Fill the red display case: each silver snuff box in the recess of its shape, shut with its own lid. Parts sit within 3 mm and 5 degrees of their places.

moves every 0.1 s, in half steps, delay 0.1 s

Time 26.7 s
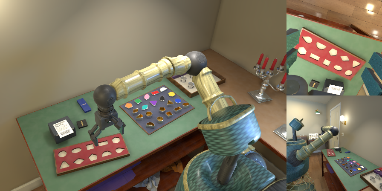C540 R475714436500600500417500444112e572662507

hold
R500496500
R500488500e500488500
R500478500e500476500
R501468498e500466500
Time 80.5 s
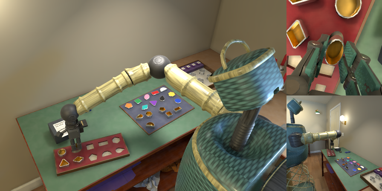C540 R427773469500600500464500593030e531675512

R498512499
R501508498
R501510498
R500510500
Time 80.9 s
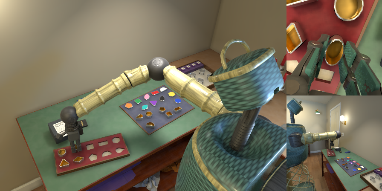C540 R427775469500600500464500593030e530676512

R500508500
R502504501
hold
hold
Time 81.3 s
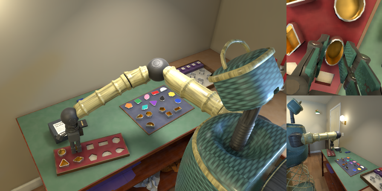C540 R427777469500600500464500593030e530677512

hold
R501502498500498500510
R500500500500498500507
R500500500500500500500
hold
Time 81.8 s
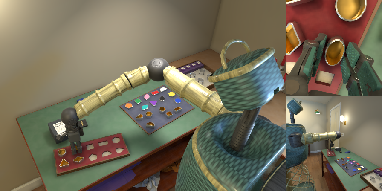C540 R427777469500600500463500593037e530677512

hold
hold
R500482500
R508464503
R536458519500506500500
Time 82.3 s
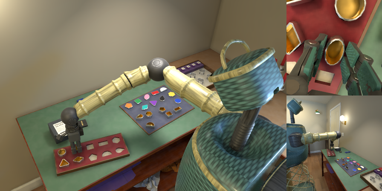C540 R427774469500600500463500593037e531674512

R569464540500514500505
R595476556500520500500
R607486562500526500500
R614494562499532497500
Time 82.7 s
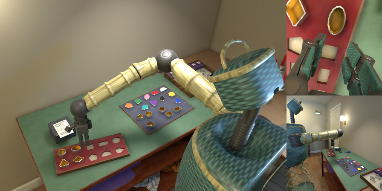C540 R443768478499600500474499597042e548666525

R613496564499536497500
R613500564501540498500
R615500565501542498500e609484550
R613500564499544497500
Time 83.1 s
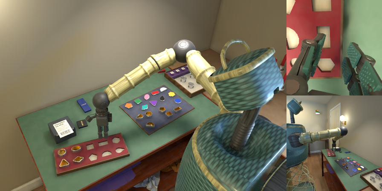C540 R468767492499600500502500600042e572661537

R613500564499546497500
R613500564501546498500
R615500565501546498500
R613500564501546498500e625500524
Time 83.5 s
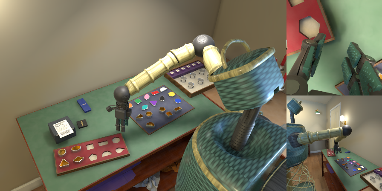C540 R492767506500600500536500593042e597657544

R613500564499546497500e627506518
R612502566501544498500
R611500564500540500500
R612500562501538498500
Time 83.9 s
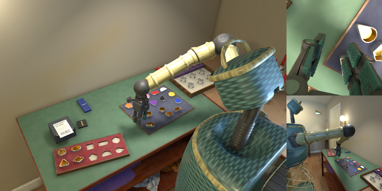C540 R517767520500600500565500576042e626658547

R610500561501534498500
R602502558501530498500
R592504552501524498500e606522483
R577504545501518498500
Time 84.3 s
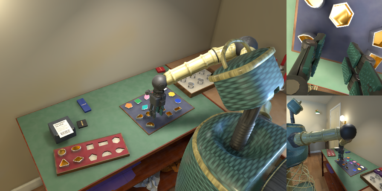C540 R541768533499600500581501558042e653661544

R567504539501512498500
R555506530501506498500
R542510524
R526510516
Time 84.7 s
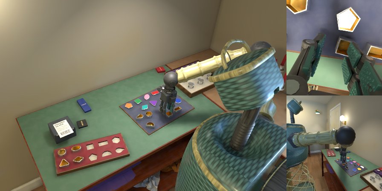C540 R555769541500600500586500552042e666665540

R516508510
hold
R500502500
hold
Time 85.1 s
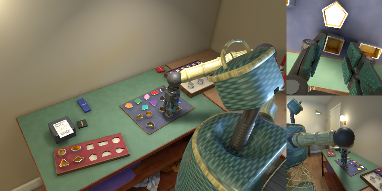C540 R558771543500600500585500552042e668666540

hold
R501498498
hold
R498506499
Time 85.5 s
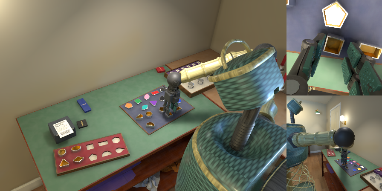C540 R558771542500600500585500552042e668666540

R496516499
R498524499
R500528500
R499524497
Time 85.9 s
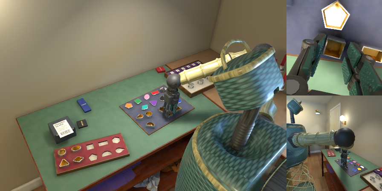C540 R558776543500600500585500552042e666667541

R499518497
R500510500
hold
hold
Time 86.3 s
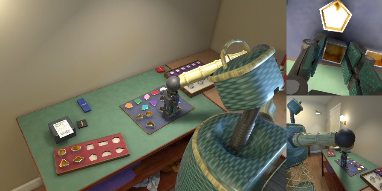C540 R558778543500600500585500552042e665667541

R499498497500500500485
hold
hold
hold
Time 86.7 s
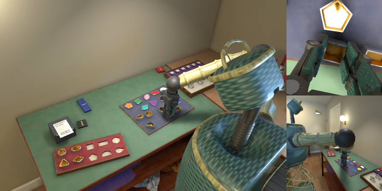C540 R558778542500600500585500552034e665667541

hold
R500500500500500500492
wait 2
R498482499
R495464496
R478448486500496500500e494486500
R455442471500492500500
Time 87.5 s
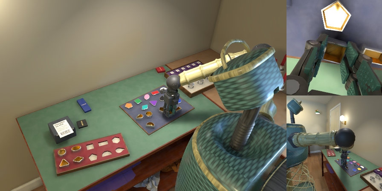C540 R557773542500600500585500552034e665665541

R425454454501482498500
R402470441500470500500
R393484436500464500500
R394492434500460500500e379482518
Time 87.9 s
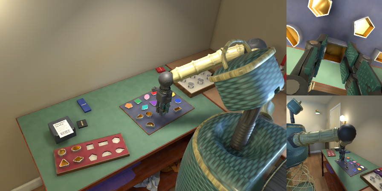C540 R539764531500600500575499566034e645658545

R396498435499456502500e381492512
R393500436497452501500e378496507
R393500436497450501500
R392500435499448502500
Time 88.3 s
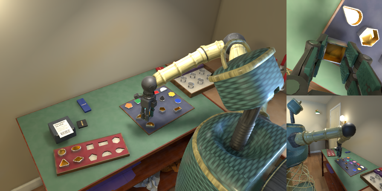C540 R516764517501600500548500588034e617656546

R394500434499448502500
R394498434499448502500
R393500436499450502500e387512478
R393500436501452503500e389514473
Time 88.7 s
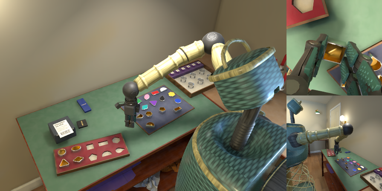C540 R492764503501600500510500599034e590656542

R397502437501456503500e394518470
R398502440499460502500e398516465
R405504444499466502500e409518465
R416506450499472502500
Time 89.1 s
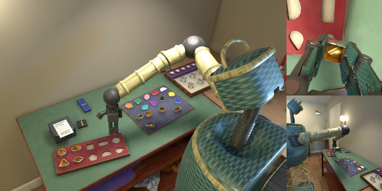C540 R469764489501600500478500598034e567660535

R428506457499480502500
R441510464501486503500
R451512472501492503500
R461512479
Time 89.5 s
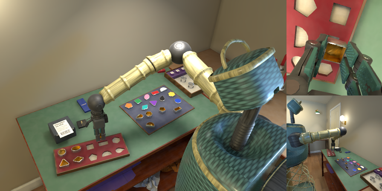C540 R454766480500600500464500593034e553664528

R477514487500500500500
R490514492
R496508499
hold
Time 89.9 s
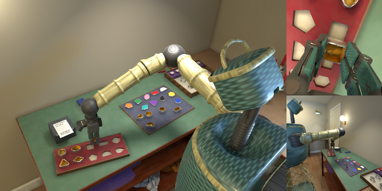C540 R450769478500600500464500593034e549666526

hold
R491502495
R482504491
R476508489
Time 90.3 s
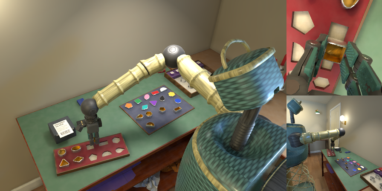C540 R448770477500600500464500593034e547666525

R476510489
R483516494
R491520497
R496518499
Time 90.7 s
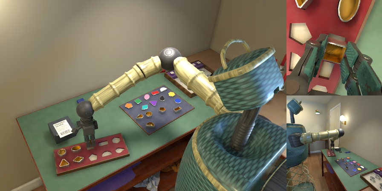C540 R444773475500600500464500593034e544669522

R501512498
R501510498
R500510500
R500510500
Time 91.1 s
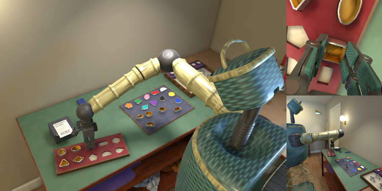C540 R444776475500600500464500593034e543671522

R500508500
R500506500
hold
hold
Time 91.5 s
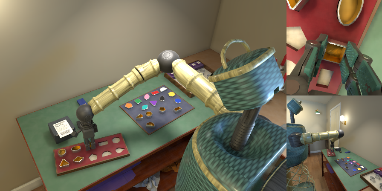C540 R444777475500600500464500593034e543671522

R500500500500500500510
R500500500500500500507
hold
hold
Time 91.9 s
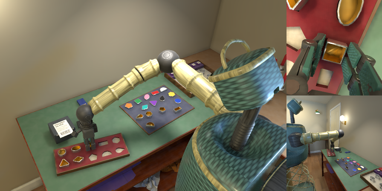C540 R444777475500600500464500593041e543671522

hold
hold
R502482501
R507466505
R530460522500498500500
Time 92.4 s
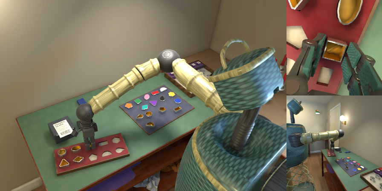C540 R444773476500600500464500593041e544669523

R557466542500496500505
R580476561500496500500
R594484570500494500500
R599492572498492499500
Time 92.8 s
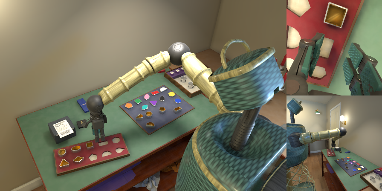C540 R461768488500600500461499592046e561663533

R599496574498490499500e608498550
R598498576501490498500e608498543
R599500574501490498500
R599500572501488498500
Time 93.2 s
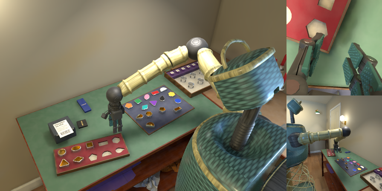C540 R482767504500600500454500589046e586662542

R599500574501488498500
R599500574500490500500
R597500573498490499500e615506516
R597498573501488498500e613510511
